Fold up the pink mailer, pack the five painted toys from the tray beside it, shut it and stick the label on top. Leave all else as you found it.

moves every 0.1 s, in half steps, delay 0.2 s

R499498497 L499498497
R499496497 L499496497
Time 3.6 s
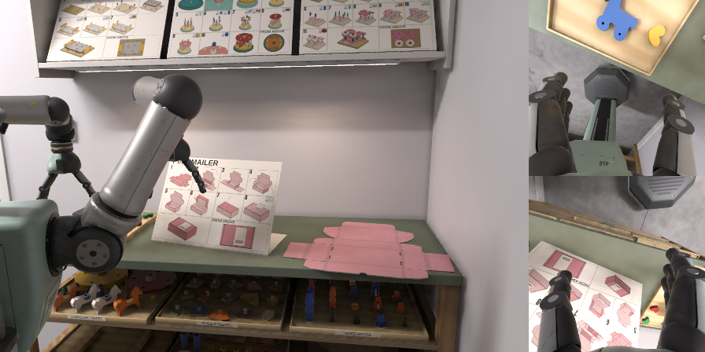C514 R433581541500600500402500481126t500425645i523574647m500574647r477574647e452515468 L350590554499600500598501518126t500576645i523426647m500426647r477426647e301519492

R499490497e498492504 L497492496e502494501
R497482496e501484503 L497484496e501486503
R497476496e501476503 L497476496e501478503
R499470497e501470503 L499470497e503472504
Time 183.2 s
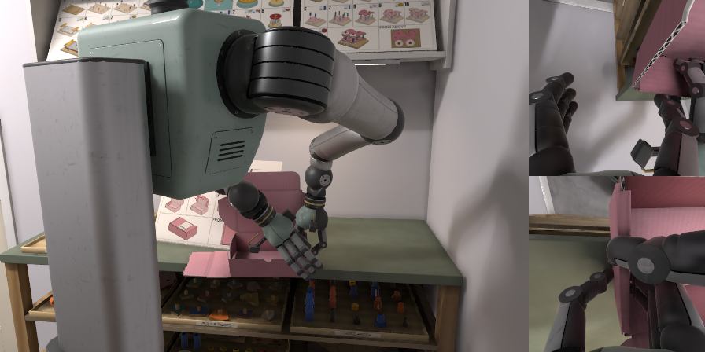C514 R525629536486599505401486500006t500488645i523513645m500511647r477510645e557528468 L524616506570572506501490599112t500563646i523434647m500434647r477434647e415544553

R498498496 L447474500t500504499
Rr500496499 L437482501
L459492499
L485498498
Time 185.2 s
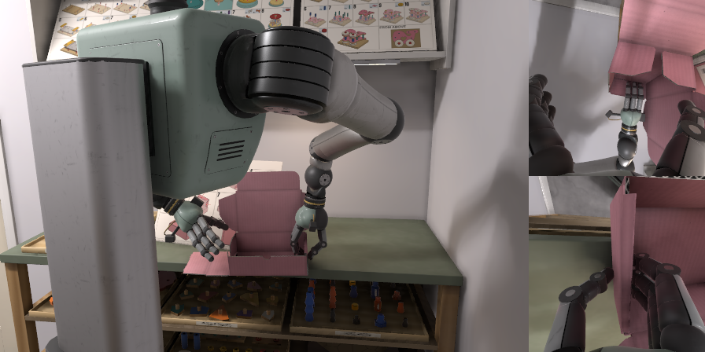C514 R525629536486599505401486500006t500488645i523513644m500511647r477510646e557528468 L463612522579562496506500600126t500595631i523405633m500406634r477405633e352514534

L471532555500500504500
L499534557500500504500
L510522536
L506506510501500503500
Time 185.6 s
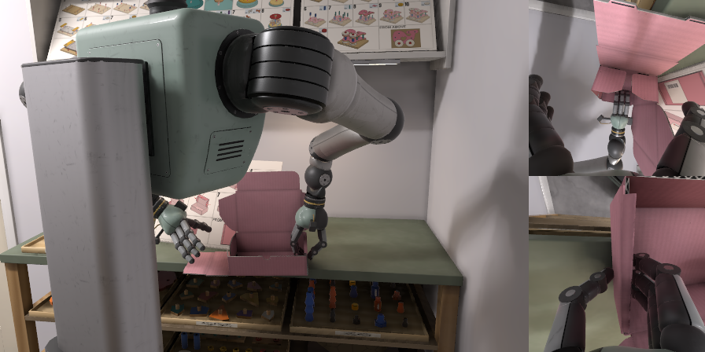C514 R525629536486599505401486500006t500488645i523513644m500511647r477510646e557528468 L455619534577563496506500600126t500597630i523404632m500406633r477405633e351513534

hold
hold
hold
hold
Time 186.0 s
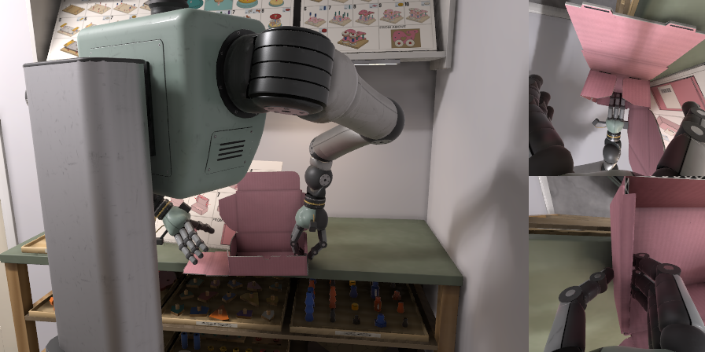C514 R525629536486599505401486500006t500488645i523513644m500511647r477510646e557528468 L456620535577564496506500600126t500597630i523404632m500406633r477405633e352514534

R501502498 L528510504500502500500t500497503i500504502m500504503r500504503
R500506496 L553518508500506500500t500496504i500505503r500505503
R500508496i500497500r500497499 L558518503t500495504i500505503
R501506498 L551514499t500498502i500501501m500501500r500501500
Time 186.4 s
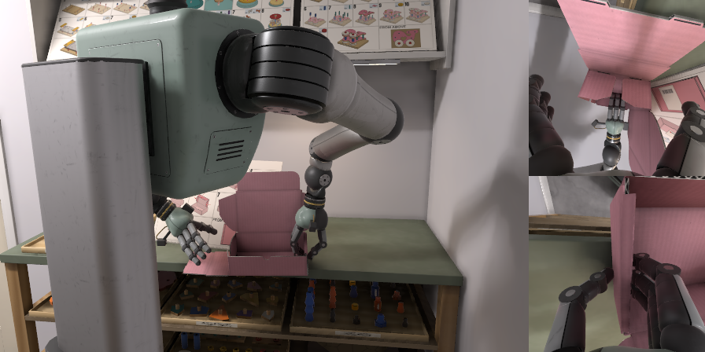C514 R525630536486599505401486500006t500488645i523513644m500511647r477510646e556528468 L461622536577564494508500600126t500595632i523407634m500408635r477408635e356517537

L547510495t500494504i500503502m500503502r500502502e536522525
L543508493t500498501i500502501m500501500r500500501
L542508494
L539508492
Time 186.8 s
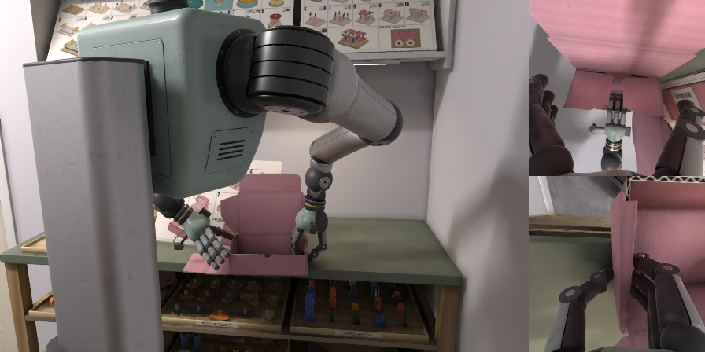C514 R525631536486599505401486500006t500488644i523513645m500511647r477510646e556529468 L472625536576564494508500600126t500591635i523410636m500411637r477410636e363523543

L525504493m500499500
L509500496
hold
hold
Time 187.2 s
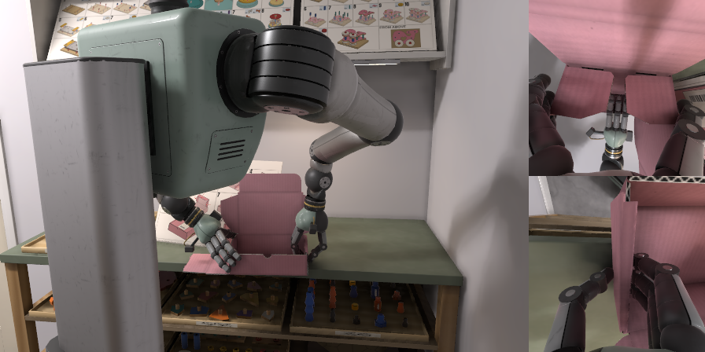C514 R525631536486599505401486500006t500488644i523513645m500511647r477510646e556529468 L478626536576564494508500600126t500591634i523411636m500410636r477409637e367526545

hold
Lm500501500
L501498498
Lt500500501
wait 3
Lt500497502i500501501m500499500r500505503
L501498494i500504504r500509506
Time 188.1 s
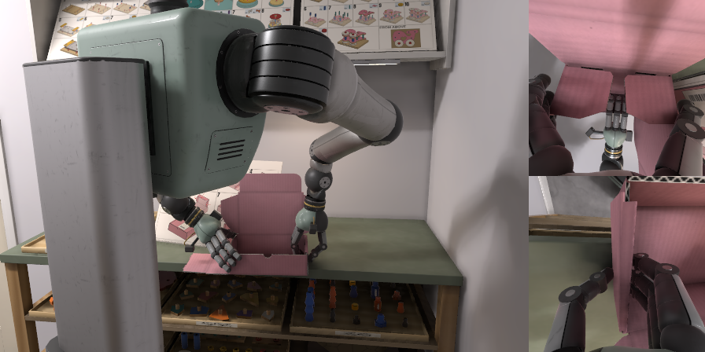C514 R525631536486599505401486500006t500488645i523513645m500511647r477510646e556529468 L478626536577564494508500600126t500592634i523411636m500410636r477410637e367526545

Li500508506r500511507
L501498494i500510507r500505503
L501498494i500512507r500501500
L501498494i500512505
Lt500493504i500502500m500505502r500507503
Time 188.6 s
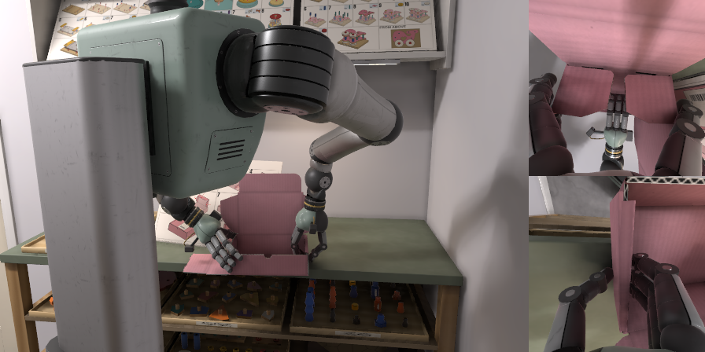C514 R525631536486599505401486500006t500487645i523512645m500511647r477510646e556529468 L477626535577564494508500600126t500591635i523420644m500409636r477415641e367526545

Li500499499
Lt500493504r500505503
Li500501500m500501501r500503502
Lr500503502
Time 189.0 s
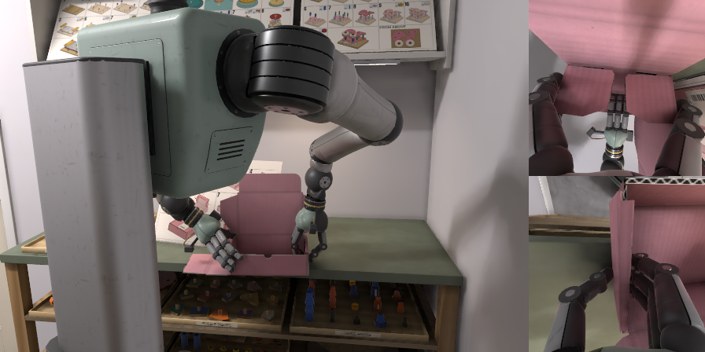C514 R525631536486599505401486500006t500487645i523512645m500511647r477510646e556529468 L477626535577564494508500600126t500589636i523422644m500413637r477418641e367526545

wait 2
L500500496
L499500495
L499500495
L499500495
Lt500497502
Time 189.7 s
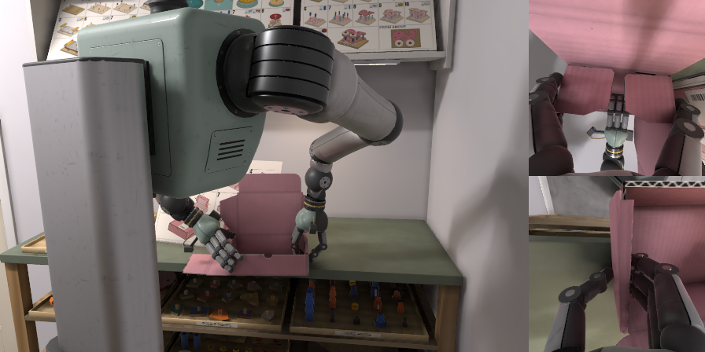C514 R525631536486599505401486500006t500487645i523512645m500511647r477510646e556529468 L477626535577564494508500600126t500587637i523423644m500413638r477418642e367526544

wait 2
R499498495502502497500t500504499i500499499m500498499r500499499
R497498494503504495500t500501500i500499500m500499500r500499500
R495496493503504495500t500499500i500501500m500501500r500501500
R496496491501504494500
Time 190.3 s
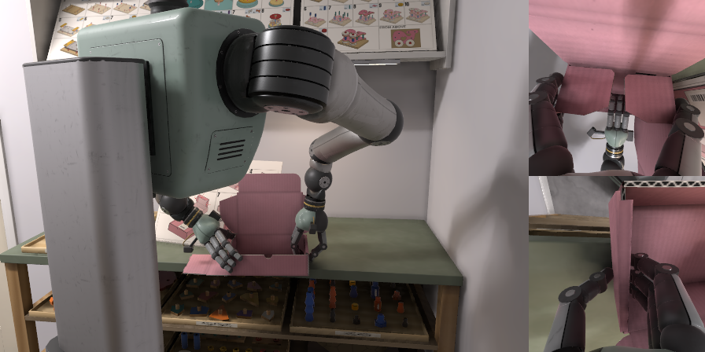C514 R525631535488599506401488501006t500487645i523512645m500511647r477510646e557529467 L477626535576564494508500600126t500588637i523423644m500413638r477418642e367526544

R496496491501504494500t500499499i500502500m500502500r500501500
R495496493501504494500i500502500r500501500 Lt500498501
Rt500497499i500504500m500504500r500504500 L501498498r500504502
Rt500496499i500507501m500509499r500508500 Lt500497502i500501501m500501501r500505502
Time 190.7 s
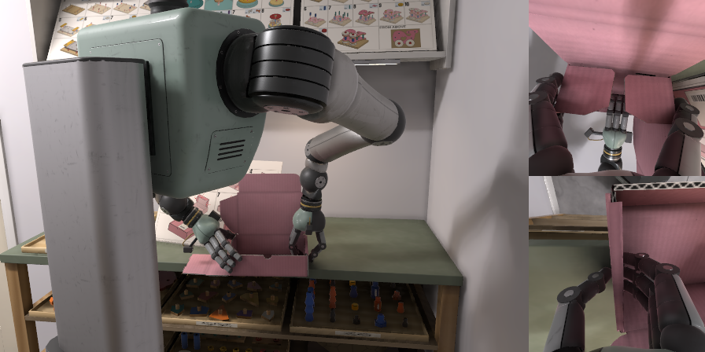C514 R524630534492599507400492504012t500484645i523514645m500513648r477512646e557529467 L477626534576564494508500600126t500587638i523423644m500413638r477418642e367526544

Rt500496499m500509499r500508500
R502498497t500496500m500506499r500507500 Lt500496502m500502501r500505502
Rt500498500i500502501m500501500r500502500 Lt500495503i500502501m500502501r500505502
Rt500501500m500499500 Lt500495503i500503501m500503501
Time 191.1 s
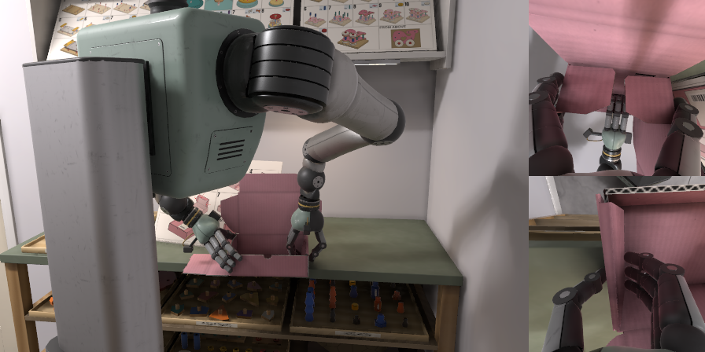C514 R524630534493600507400493505025t500479645i523521646m500521647r477520646e557528467 L477626535576564494508500600126t500585638i523423644m500414639r477420643e367526544

Rt500508498i500497499m500495499r500495499 Lt500495503r500505502
R503500495t500516495i500492498m500491498r500491498 Lt500493504i500505502m500504502r500507503
Rt500519493i500490497m500490497r500489497e498496503 Lt500492504i500505502m500504502r500507503
R499498497t500512495i500493498m500493498r500494498 Lt500491504i500507503m500504503r500507503
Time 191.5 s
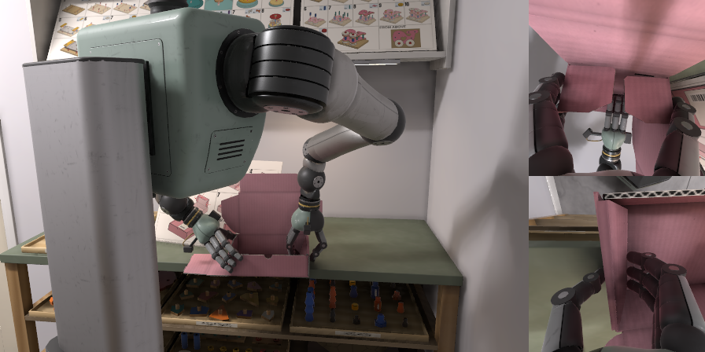C514 R524630534493600507400493505021t500481644i523521646m500520646r477519646e557529467 L477626535576564494508500600126t500583640i523425645m500417640r477422644e367526544

Rt500507498i500496500r500496500 Lt500491504i500508503m500504502r500507503
Rt500502500i500500501m500500501r500500501 Lt500490505i500510504m500505503r500510504
Rt500500501i500501501m500501501r500501501 Lt500490505i500511505m500505503r500510505
Rt500500501i500502501m500502501r500502501 Lt500486506i500514504m500508504r500513504
